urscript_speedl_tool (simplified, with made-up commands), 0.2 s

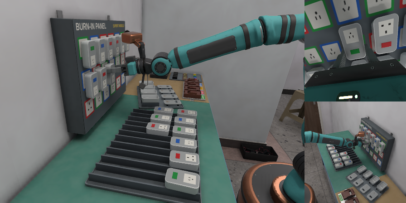R -171 196 809, -97 17 17, -17 0 -98, 53. Camera 437, 2 39 92, 100 -4 0

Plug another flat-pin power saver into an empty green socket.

speedl(in_tool([0.001, 0.000, 0.022, 0.00, 0.00, 0.00]), a=5)
rq_move(144)
